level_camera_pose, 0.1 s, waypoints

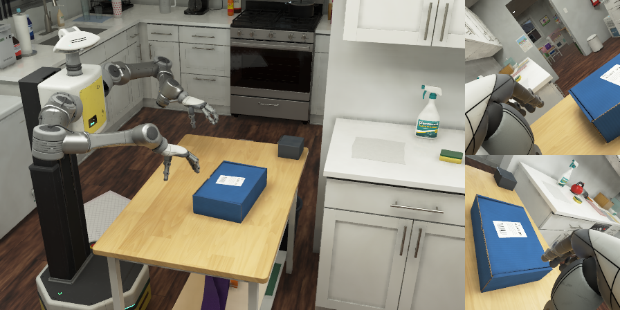R -204 1002 1835, 9 100 4, 91 -10 41, 104, tips 9 -10 133, 25 112 135, 7 113 135, -12 113 131. L -137 1014 2336, 34 93 -13, -86 36 35, 104, tips 9 10 133, 25 -111 135, 6 -113 135, -12 -113 132. Base. Camera 1245, 0 45 89, 100 0 0
R449750709509600504591490541104t500500500i500500500m500500500r500500500 L466754834534593487414536535104t500500500i500500500m500500500r500500500 B500500500

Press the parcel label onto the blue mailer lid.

R446750706508600504592491539103t500501501 L466753835532594487413535536104t500499500i500499500m500501500r500501500
